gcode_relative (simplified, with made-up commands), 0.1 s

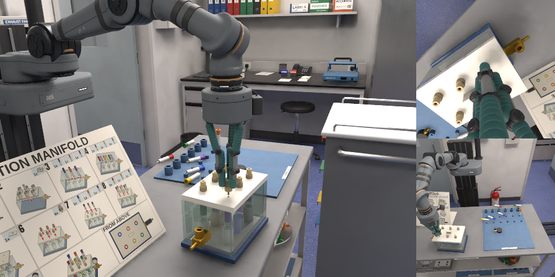R 714 -90 178, 1 0 -100, 3 -100 0, 11. Base. Camera 967 -756 509, -39 87 -31, 92 40 -3

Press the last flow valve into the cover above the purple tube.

G91 G1 X0.0 Y0.1 Z-4.2 A0.0 B0.0 C0.0 S0.2
